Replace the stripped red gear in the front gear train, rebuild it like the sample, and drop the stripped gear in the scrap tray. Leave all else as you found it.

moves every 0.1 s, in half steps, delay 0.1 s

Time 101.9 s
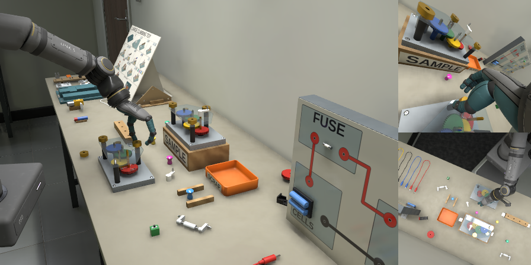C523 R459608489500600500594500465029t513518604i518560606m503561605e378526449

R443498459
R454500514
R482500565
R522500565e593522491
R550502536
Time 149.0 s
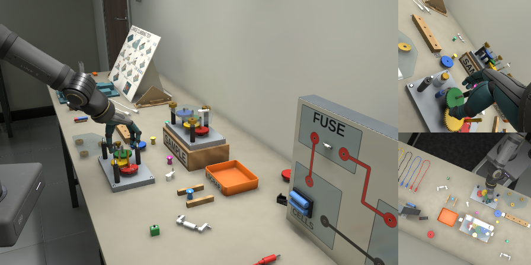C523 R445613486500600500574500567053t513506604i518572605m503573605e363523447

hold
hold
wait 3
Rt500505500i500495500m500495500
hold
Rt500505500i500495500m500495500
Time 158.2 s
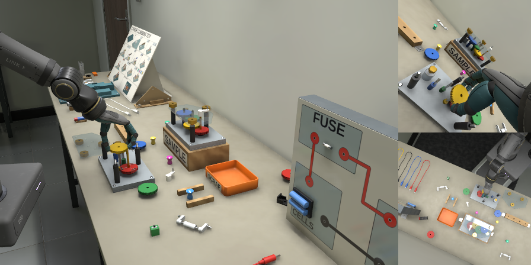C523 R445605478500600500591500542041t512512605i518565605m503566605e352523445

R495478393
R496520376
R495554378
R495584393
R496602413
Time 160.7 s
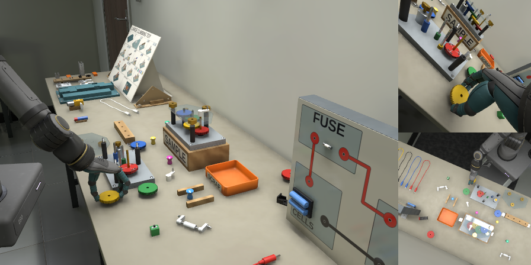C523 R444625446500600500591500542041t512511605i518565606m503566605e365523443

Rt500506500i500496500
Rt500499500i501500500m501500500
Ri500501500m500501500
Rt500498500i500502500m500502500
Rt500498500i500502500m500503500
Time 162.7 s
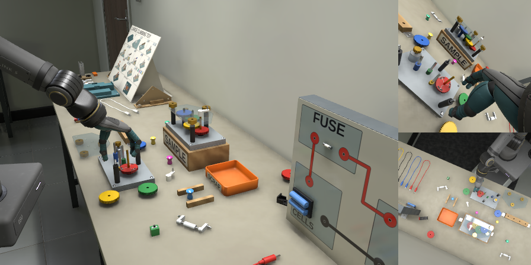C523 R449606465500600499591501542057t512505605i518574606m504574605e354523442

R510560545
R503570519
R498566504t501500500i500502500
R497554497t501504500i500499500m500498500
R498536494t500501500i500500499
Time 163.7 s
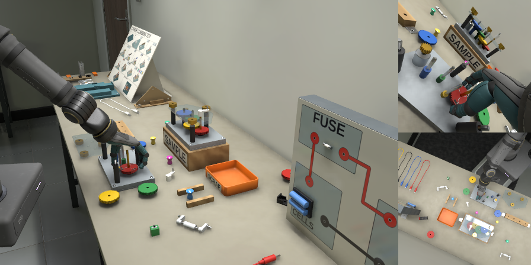C523 R451620474500600500591500542049t513510605i518572605m504571605e367524447

Rt500497500i500500499m500501500
Rt500501500i500498500m500497500
Rt500504500i500495500m500495500
Rt500504500
Rt500504500i500495500m500495500
Rt500499500i500499500m499500500
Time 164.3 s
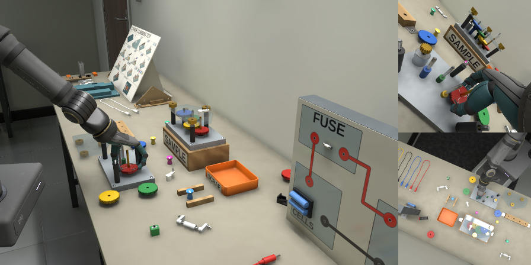C523 R451620474500600500591500542043t513511605i518567605m504566605e367523447

Rt500504500i500498500m500499500
Rt500509499i500495500m500498500
Rt501512498i500493499m500497499
R499500498
R499486498t501512498i499492499m500495499
R499466498
R497444497
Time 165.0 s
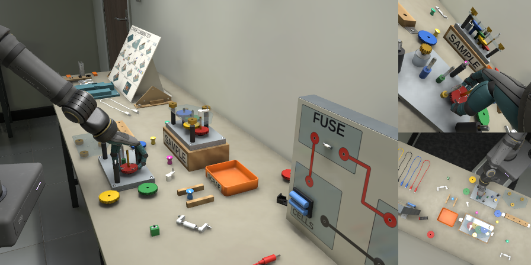C523 R451620474500600500591500542041t513512604i518566605m503566605e367523447

R499430496
R499422496
R499420496
R499424490500508500500
R501432486500516500500
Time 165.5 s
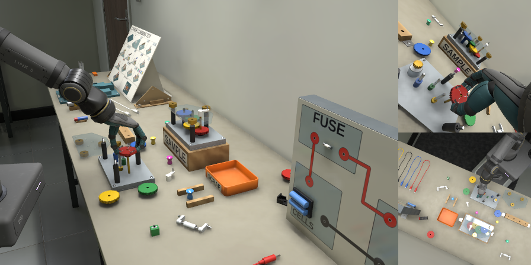C523 R451606474500600500591500542040t513512604i517566605m503566605e359523444

R501452483500522500500
R501470483500522500500
R500488487500516500500
hold
hold
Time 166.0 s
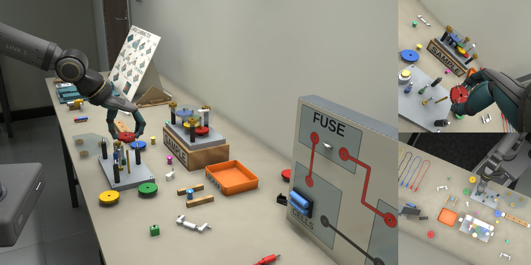C523 R452596471500600500595500530040t513513604i517566605m503566605e353523444

hold
hold
B501497502
B503490506
B507478513
B512466521
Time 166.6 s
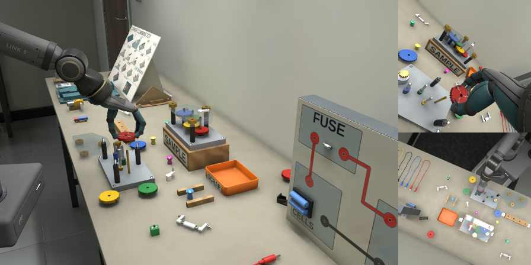C523 R452596471500600500596500529040t513513604i517566605m503566605e354523443

B516456528
Rt499511499i500492499 B519448533
B522441537
B524437541
B525435542
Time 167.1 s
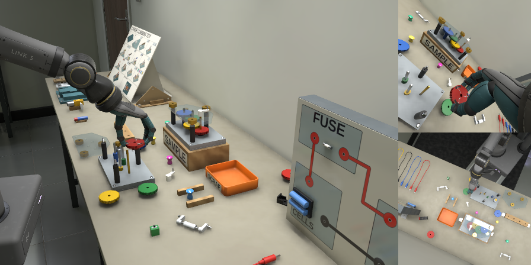C523 R460596459500600500592500539041t512512605i518566605m503566605e364523422

B525435542
Rt501512498i500493499 B524436540
R497500497 B522441537
B519448533
B516457528
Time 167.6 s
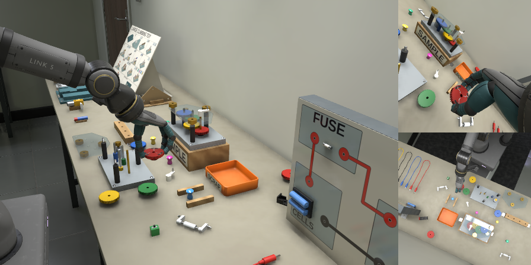C523 R473596445500600500586500551040t512512604i518565605m503566605e383523395

B512466521
B508478514
B504489507
Rt502512499 B507493502
B518487500
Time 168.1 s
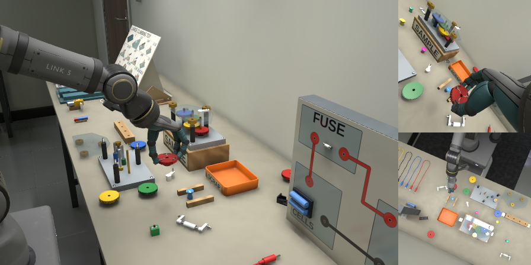C523 R480596439500600500582500557040t512512604i518565605m503566605e393523383

B529480500
B531477500
B523483500
hold
hold
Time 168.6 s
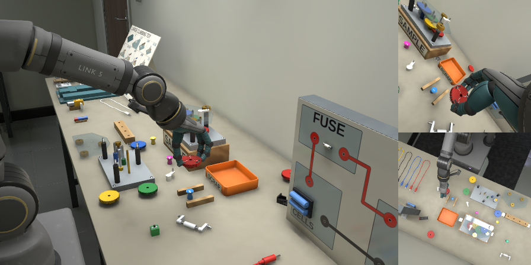C523 R495596437500600500582500557040t513512605i518565605m503566605e407523380

hold
hold
hold
hold
hold
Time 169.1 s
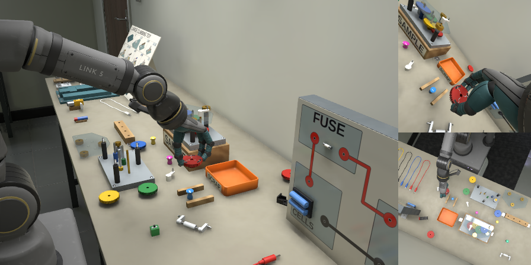C523 R494596437500600500582500557040t513512605i518565605m503566605e408523380

R510498512500504500500
R525496529500506500500
R547502554500510500500
R563510573500512500500
R573522585502514499500
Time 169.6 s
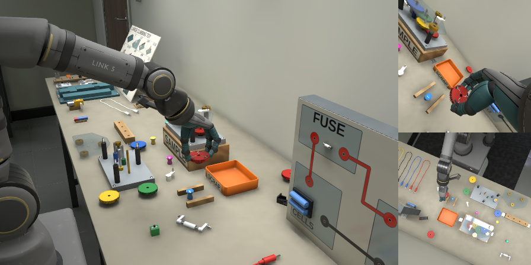C523 R500595443500600499584501554040t513512605i518565605m503566605e412523384

R577534589502514499500
R574546589502514499500
R569558583502514499500
R553564565502512499500
R538564547
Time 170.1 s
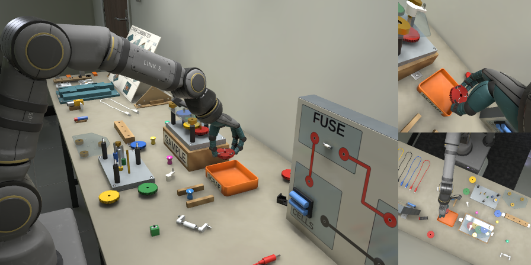C523 R516604461499600499589501545040t513512605i518565605m503566605e432527398

R521552524500506497500
R509538511
R501522502
hold
hold
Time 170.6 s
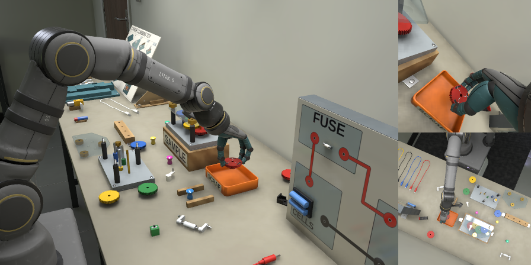C523 R520613466500600499591500542040t513512605i518565605m503566605e439532406

hold
hold
hold
hold
R495498497
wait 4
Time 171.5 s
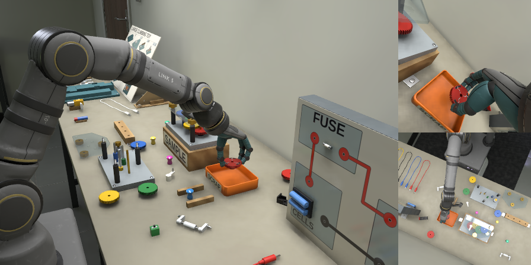C523 R520612466500600500591500542040t513512605i518565605m503566605e439532406

R495508507
R493518514
R492530512
R494540505
R496542498
R497538497
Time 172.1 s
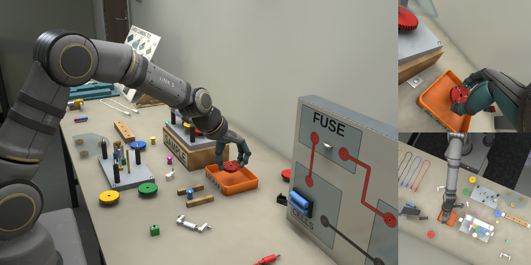C523 R519617468500600499591500542040t513512605i518565605m503566605e439533408

R496530498
R497522497
hold
hold
hold
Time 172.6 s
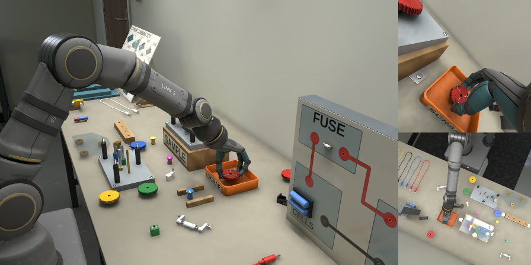C523 R519622468500600500591500542040t513512605i518565605m503566605e441535411

hold
Rt501506500i499496500m500498500
Rt500501500i500499500m500499500
Rt500499500i500501500m500501500
Rt500499500i500502500m500502500
Rt500498500i500502500m500503500
Rt500497500i500503500m500503500
